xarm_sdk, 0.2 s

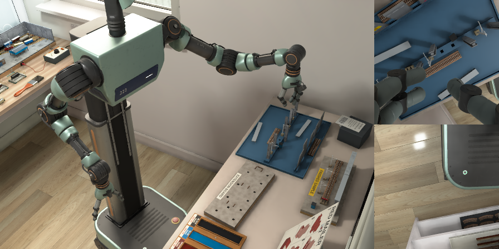R 100 -240 670, 0 0 -100, -1 100 0, 126, tips 0 -75 146, 12 74 147, -12 74 147. L 528 499 1022, 1 1 -100, -38 -93 -1, 22, tips 0 20 145, 12 -19 146, -12 -19 146. Base. Camera 1208 -872 2139, -53 56 -64, 75 66 -4
right.set_servo_cartesian([99.6, -240.4, 670.2, -179.8, -0.2, -179.5])
right.set_gripper_position(850)
right.move_thumb(0.0, -74.9, 145.6)
right.move_index(11.5, 73.6, 146.7)
right.move_middle(-11.5, 73.6, 146.7)
left.set_servo_cartesian([528.2, 498.9, 1021.9, -179.5, -0.4, -22.3])
left.set_gripper_position(145)
left.move_thumb(0.0, 19.6, 145.3)
left.move_index(11.5, -19.1, 146.3)
left.move_middle(-11.5, -19.1, 146.3)
base.move(0.0, 0.0, 0.0)

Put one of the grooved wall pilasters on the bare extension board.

right.set_servo_cartesian([99.6, -240.3, 670.1, -179.8, -0.2, -179.5])
left.set_servo_cartesian([528.5, 500.2, 1017.9, -179.5, -0.4, -5.9])
left.set_gripper_position(148)
left.move_thumb(0.0, 19.8, 145.4)
left.move_index(11.5, -19.4, 146.4)
left.move_middle(-11.5, -19.4, 146.4)
